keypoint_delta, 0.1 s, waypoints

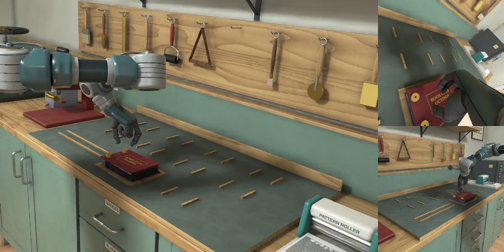R -189 499 1322, 1 100 0, 99 -1 -13, 35, tips 15 22 124, 24 72 125, 6 72 125, -10 40 66, -22 40 59. Base. Camera 612, 2 31 95, 100 -6 0

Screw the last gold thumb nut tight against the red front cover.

R506492469503500483494501515t501500500i500500500m500500500r500500500l500500500 B500500500
